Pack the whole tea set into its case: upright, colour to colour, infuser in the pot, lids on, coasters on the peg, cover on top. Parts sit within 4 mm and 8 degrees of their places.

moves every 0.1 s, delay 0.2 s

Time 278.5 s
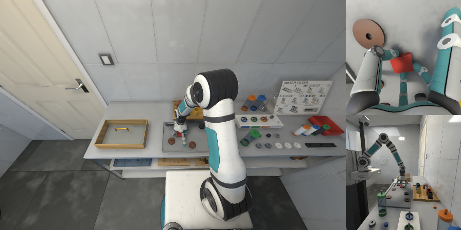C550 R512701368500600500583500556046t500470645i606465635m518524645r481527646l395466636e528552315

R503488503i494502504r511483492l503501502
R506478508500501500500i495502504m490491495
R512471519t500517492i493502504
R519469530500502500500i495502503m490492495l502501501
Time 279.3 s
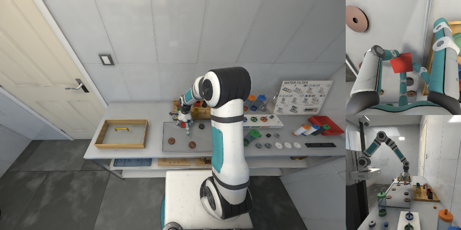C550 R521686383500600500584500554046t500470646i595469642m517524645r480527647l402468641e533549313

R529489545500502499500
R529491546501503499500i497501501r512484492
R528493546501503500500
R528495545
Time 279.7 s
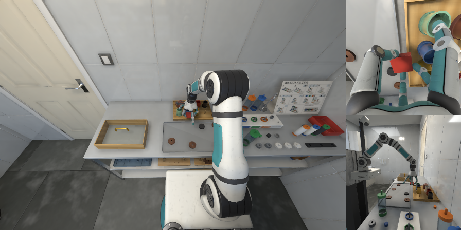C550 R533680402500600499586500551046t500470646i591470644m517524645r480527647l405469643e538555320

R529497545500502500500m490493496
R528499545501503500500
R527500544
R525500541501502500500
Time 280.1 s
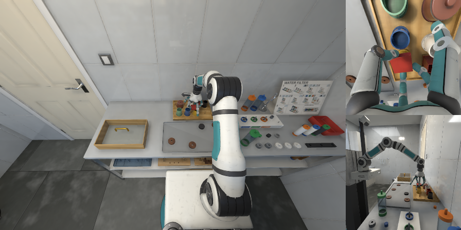C550 R546679422500600499588501548046t500470646i589471645m517524645r480527647l405469643e544567331

R521500534
R518501528501502499500t500515494m491493496
R512500519
R507500511
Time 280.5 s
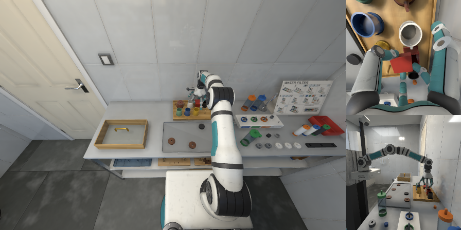C550 R556680439500600499589501546046t500470646i589471645m517525646r479527647l405469643e549585340

R504500505m491494496
Rt499514494r512485492
Rm491495496
Rt499513494
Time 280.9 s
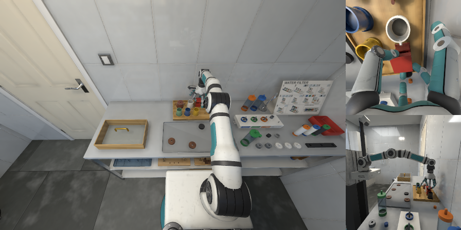C550 R559680443500600500589500545046t500470646i589471645m517525646r479527647l405469643e550596344

R500499499
Rt499513494m492495497
hold
hold
hold
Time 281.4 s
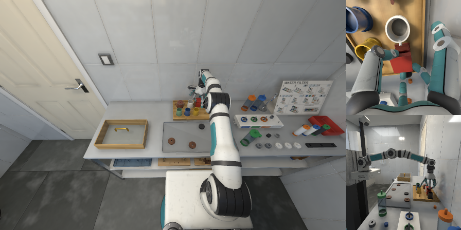C550 R559680444500600500589500545046t500470646i589471645m517525646r479527647l405469643e550596344

hold
R500502500
R500505502
R500506501
R500506499
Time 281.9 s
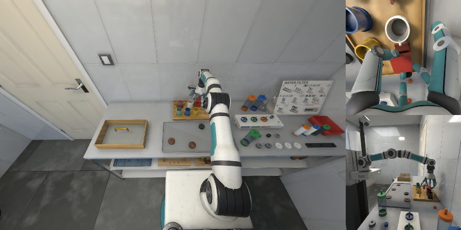C550 R559681444500600500589500545046t500470646i589471645m517525646r479527647l405469643e550596344

R500506499
R500508499t499513495m493495497r513485492
R500508499
R501506498
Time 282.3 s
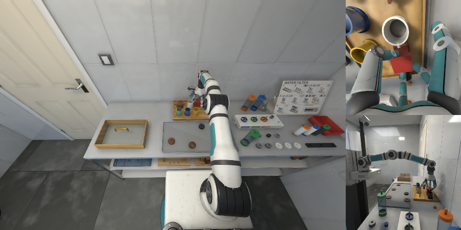C550 R558684444500600500589500545046t500470646i589471645m517525646r479527647l405469643e550599345

R501505498
R501505498t499512495m493496497
R501504499t499512495
Rt499512495
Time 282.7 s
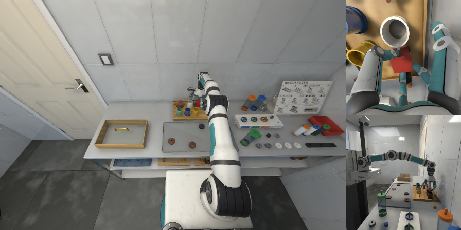C550 R558686445500600500589500545046t500470646i589471645m517525646r480527647l405469643e550601345

Rt499512495r514485491
hold
hold
R501503498t499513494
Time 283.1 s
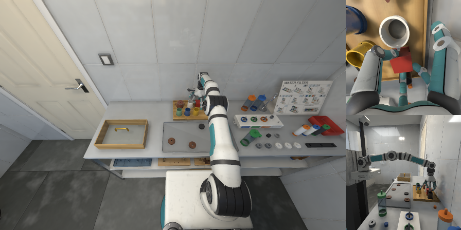C550 R558687445500600500589500545046t500470646i589471645m517525646r480527646l405469643e550601345

R501504498
R501505499
R501505499t499514494m491496497r514483490
Rt499515494m491496497r514482490
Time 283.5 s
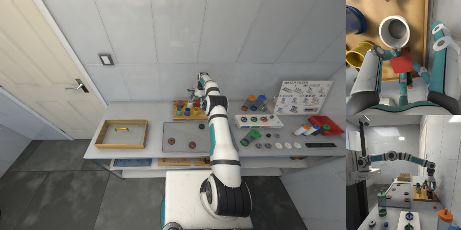C550 R558688445500600500589500545046t500470646i589471645m518524646r481527646l405469643e550601346

Rt499516493m491495497
Rt499516493r515482490
Rt499516493r514482490
Rt499516493r514483490
Rt499516493
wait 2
R501502498t499508497m495498499r508491496
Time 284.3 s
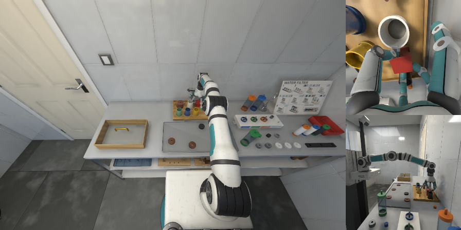C550 R558688445501600500589499545045t500470646i589471645m517524645r480527646l405469643e550602346

R501501498t500499500m500500501r500499500
R500501498m500501500r500501500
Rm500501500
Rt500499500m500501499r500501500
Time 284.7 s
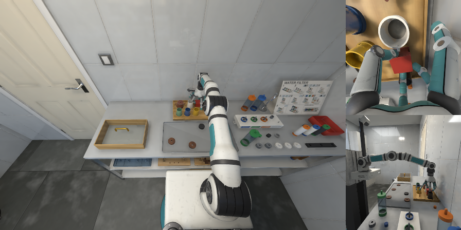C550 R558688445501600500589499545048t500469646i589471645m518524646r480527646l405469643e550602346

R501497498m501501500r499500500
R501487498t500495500i502500499m503504500r497503500l499500499
R501479497t500494500i511496494m504505500r496504500l491497494
R501481491500502501500i516495491m503505500r498503500l490497493
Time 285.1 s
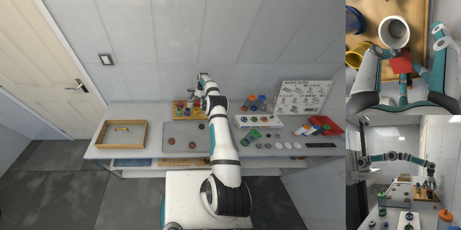C550 R558688444500600500589500545051t500467646i589471645m519526646r479529646l405469643e550601345

R501489484500503501500t500498500m502502500r500501500l489496492
R502493477500503500500i512496491m501501501r501499500
R502494471500504500500i509497492l495498496
R502495465500505500500
